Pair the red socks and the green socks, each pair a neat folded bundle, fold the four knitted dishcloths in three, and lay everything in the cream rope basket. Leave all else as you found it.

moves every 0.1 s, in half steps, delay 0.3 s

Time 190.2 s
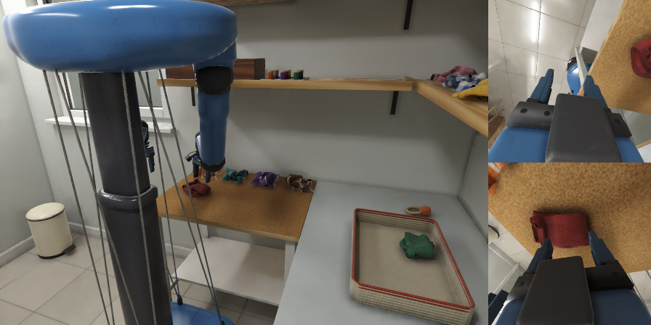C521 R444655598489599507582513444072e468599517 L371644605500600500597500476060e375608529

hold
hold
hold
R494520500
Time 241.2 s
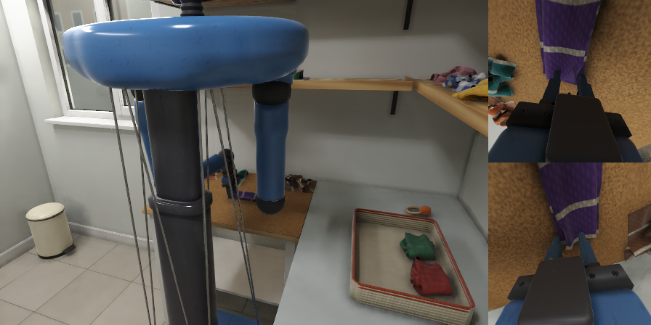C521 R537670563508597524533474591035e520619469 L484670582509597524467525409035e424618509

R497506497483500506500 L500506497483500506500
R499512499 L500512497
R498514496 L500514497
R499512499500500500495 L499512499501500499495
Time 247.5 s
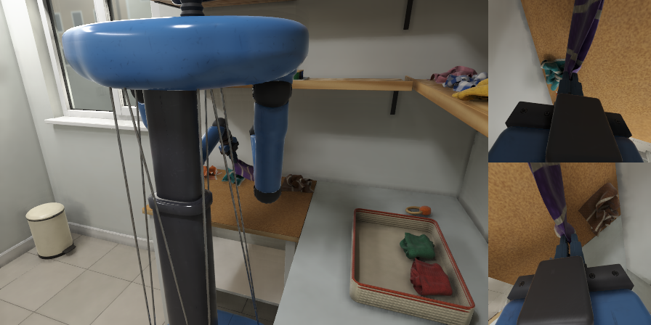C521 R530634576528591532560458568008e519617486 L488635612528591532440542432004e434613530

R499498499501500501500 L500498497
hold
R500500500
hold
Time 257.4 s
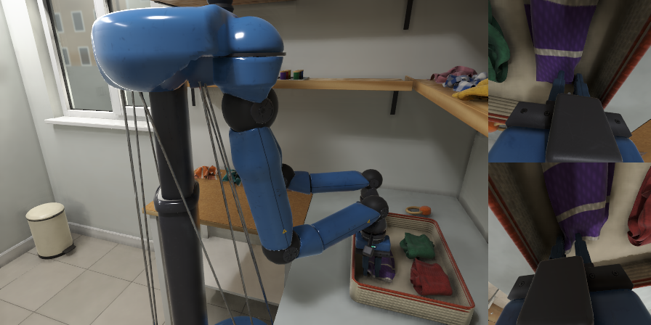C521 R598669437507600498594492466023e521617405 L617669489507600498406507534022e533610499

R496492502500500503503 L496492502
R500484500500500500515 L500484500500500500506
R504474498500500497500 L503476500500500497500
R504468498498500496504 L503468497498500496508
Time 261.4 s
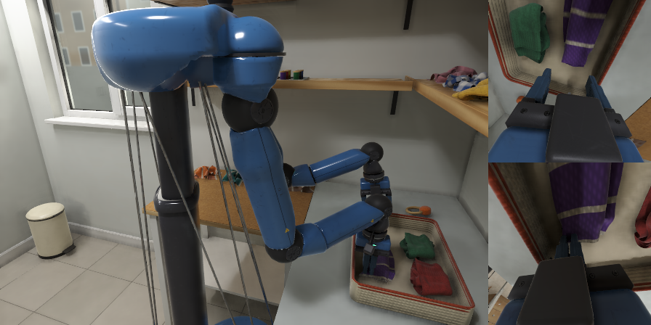C521 R596669438500600500594500466008e523616405 L622643487520598493408521533070e534610499

R501508496
R506508494
R506508494
R508504494
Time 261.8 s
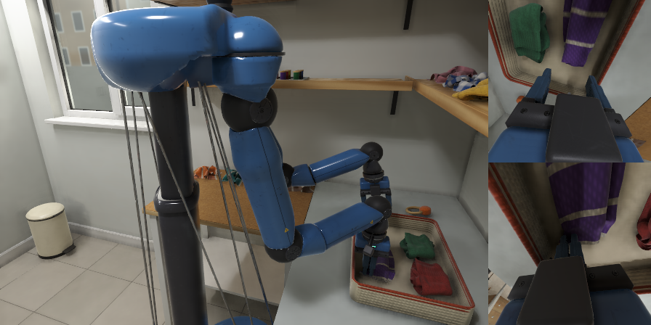C521 R596669438501600501594500466008e523616405 L622643487520598493408521533070e534610499

R511498497
R510498498
R508500497
R508500497
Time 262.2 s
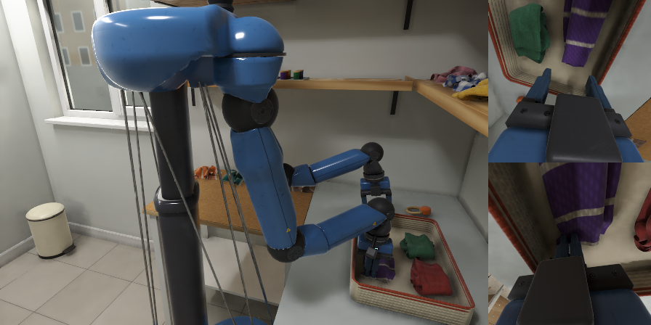C521 R598670437500600500594500466008e524616405 L622643487520598493408521533070e534610499

R506498497
R501494499
R500488500
R500478500
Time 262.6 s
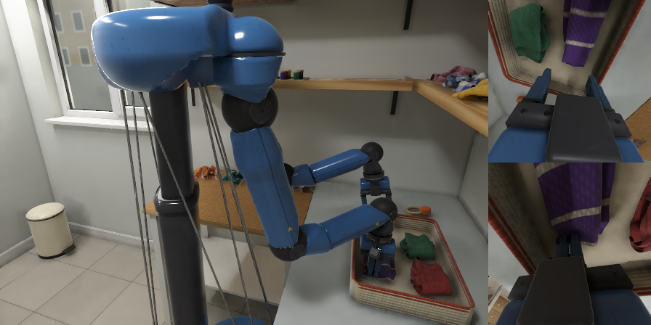C521 R600670436500600500594500466008e526615406 L622643487520598493408521533070e534610499

R500470500
R500468500
R499468501500500500511
R500468500498500496500
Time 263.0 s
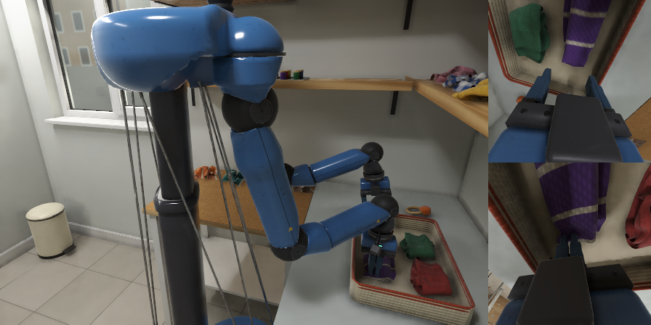C521 R600667436500600500594500466008e526615406 L622643487520598493408521533070e534610499

R500468497497500492521
R500468497496500490500
R503466497496500490512
R504466496496500490500
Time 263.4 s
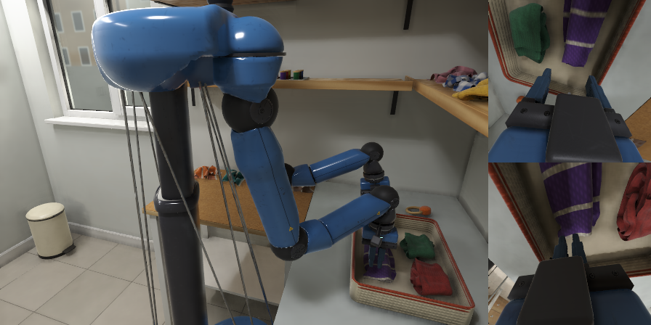C521 R600660436503600500594497466020e526615406 L622643487520598493408521533070e534610499

R504466493496500490510
R504464493497500492500
R506462494497500492510
R507460493496500490500
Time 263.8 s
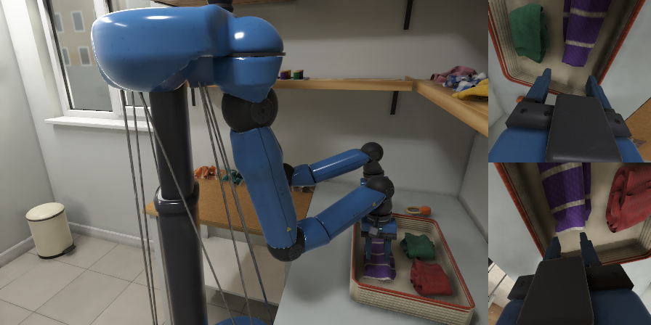C521 R601652435511599496593489466046e524616406 L622643487520598493408521533070e534610499

R505462491496500490500
R503476494498500493500
hold
R500500500
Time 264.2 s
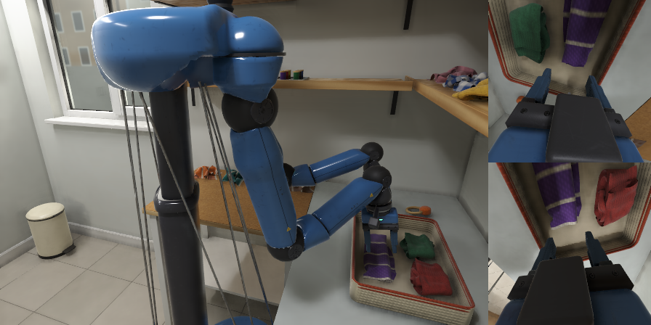C521 R602644434518598494592481467060e524616406 L622643487520598493408521533070e534610499

hold
hold
B500501505
B500501513
B500502523
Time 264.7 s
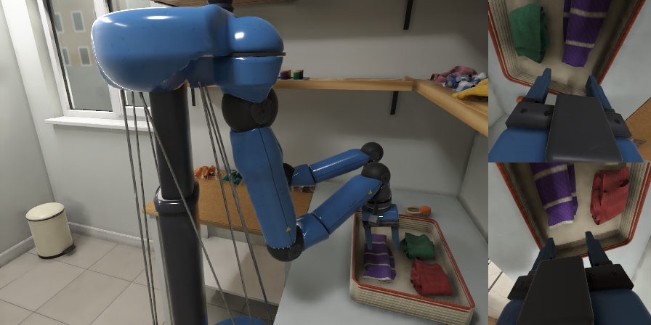C521 R602642433520598493592479467060e524616406 L622643487520598493408521533070e534610499

B500503532
B499504540
B499504548
B500505556
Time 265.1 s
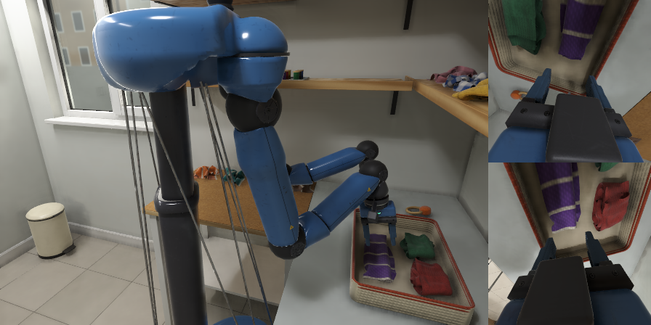C521 R603642440520598494594479471060e526616408 L620643495520598494406521528070e532610502

B500505563
B499506568
B499506573
B499506576
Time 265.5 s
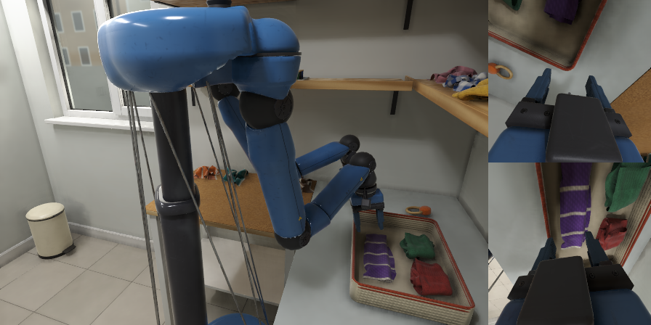C521 R602642462521598498597479486060e531616418 L610643518521598498403521513070e524610511

B499507578
B499507580
B499507580
B499507578
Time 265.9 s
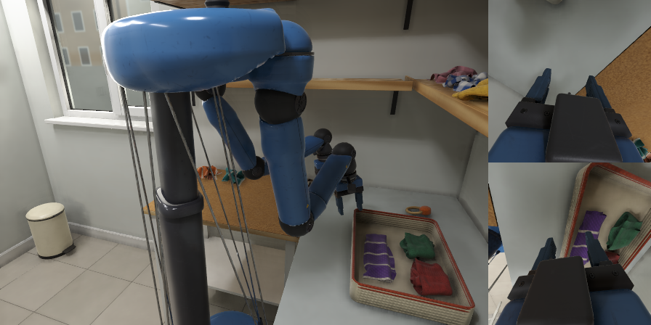C521 R595642492521598502597479509060e535616432 L590643549521598502403521491070e508610522

B499507575
B499506572
B499505568
B499505562
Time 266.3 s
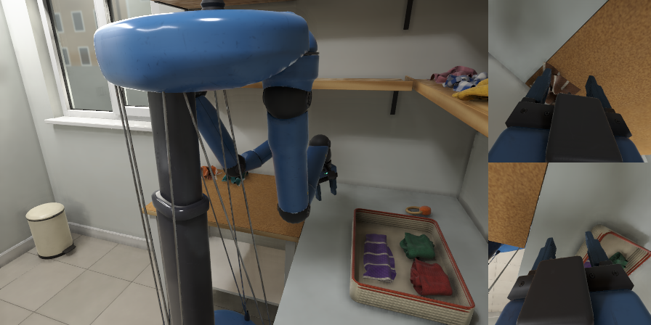C521 R581642522520598507592479532060e537616450 L562643576520598507408521468070e488610530

B499505555
B500504548
B500503540
B500503531
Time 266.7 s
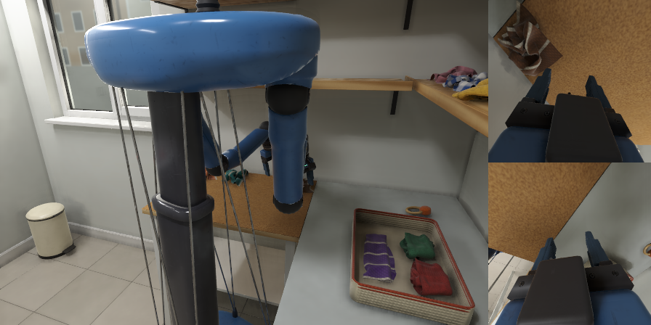C521 R563642543518598511584479550060e535616464 L534643593518598511416521450070e471610533

B500502522
B500501512
hold
hold
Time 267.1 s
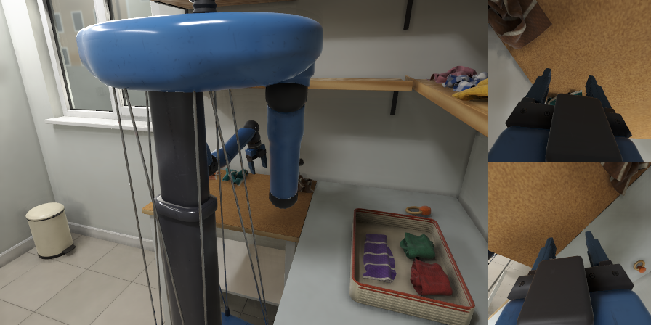C521 R551642554516598513578479559060e532616473 L517643599517598513422521441070e460610533

R519494518499490501497 L518492498499490501496
R535486536499482501495 L535486498499482501492
R542484543499480501500 L544484500499480501500
R542486543496478502500 L544484500496478502488
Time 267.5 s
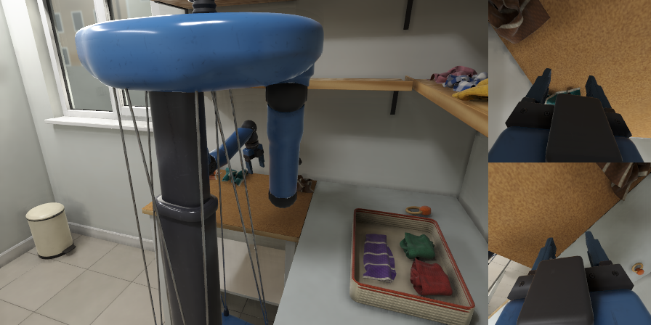C521 R550642555516598513577479560060e531616474 L515643600516598513423521440070e458610532

R541484541496478502497 L541482500496478502500
R541484541499478501494 L541484498496478502496
R539484540499478501500 L540484496497480503500
R539484540499480501500 L540482496499480501497
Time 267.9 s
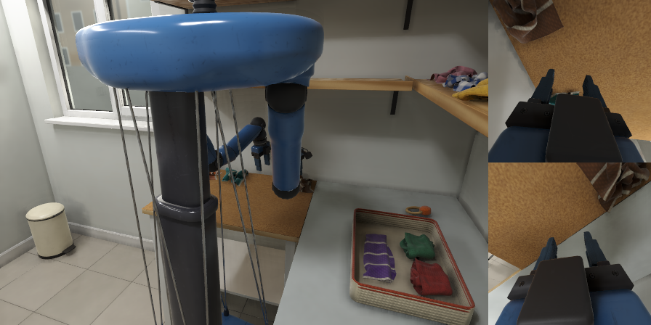C521 R560639565512598513566482573052e536612484 L525639600513598513435518427058e464606535

R539484543499480501500 L541482498497478500500
R539484543497478500495 L541484500497478500495
R541484541497478500500 L541484500497480503500
R541484541499480501497 L541482498497480503497
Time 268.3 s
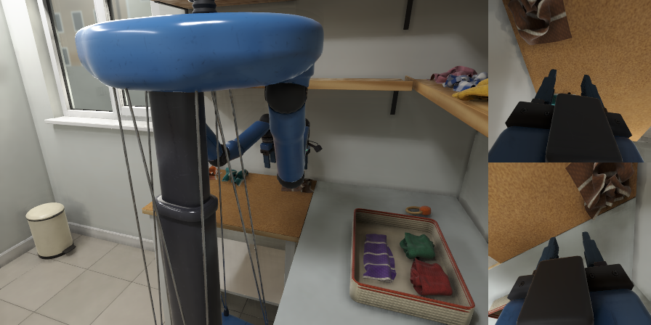C521 R568635574508599513553485583049e541607494 L534636599509599513447516417051e472601538

R541484541499480501500 L541482498497478500500
R539484540499478501497 L541484498497478500495
R539484540499478501500 L541484498497480503500
R536486537497480500500 L538484498499482501500
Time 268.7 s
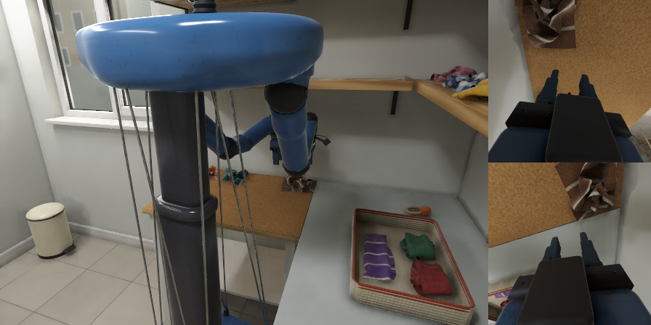C521 R578632583505599512539487591041e547599504 L543632599505599512461513409043e480595541

R523490522499488501500 L523490499500488500500
R507496507 L506496500
hold
hold
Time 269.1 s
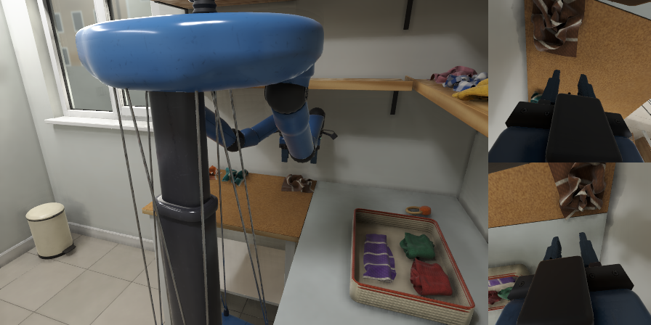C521 R585630591503599510525489596038e554589513 L551629599503599511474511404038e488587544

L500498500
hold
R500504500 L500504500
R500514500e500516500 L500514500e499514501
